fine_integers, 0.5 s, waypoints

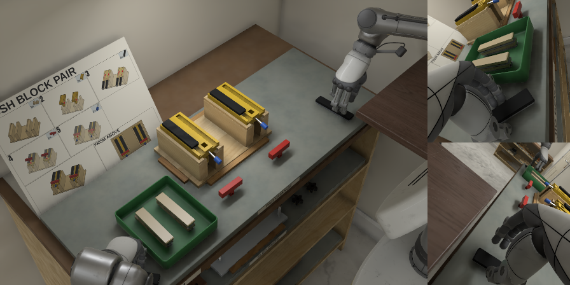R 512 -500 72, 0 0 -100, -4 100 -1, 38, tips 14 23 134, 26 77 136, 7 78 135, -11 43 71. L 538 253 40, 0 0 -100, -58 82 0, 37, tips 14 -24 134, 25 -77 136, 7 -77 135, -11 -43 71. Base. Camera -17 533 1127, 48 -47 -74, -70 -71 -1
51157,-49952,7216,-613,31395,-78,3782,1414,2344,13375,2578,7727,13581,708,7764,13542,-1056,4325,7096,53802,25306,4020,9479,-29943,33,3702,1419,-2408,13437,2539,-7726,13558,662,-7733,13547,-1074,-4346,7134,0,0,0

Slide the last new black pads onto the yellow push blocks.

51166,-49947,7215,-614,31391,-82,3758,1436,2319,13353,2531,7644,13578,634,7750,13538,-1057,4333,7065,53805,25306,4024,9478,-29942,35,514,1752,-4161,13299,2563,-6406,13402,568,-6418,13407,-1073,-4346,7143,-2,-2,-3
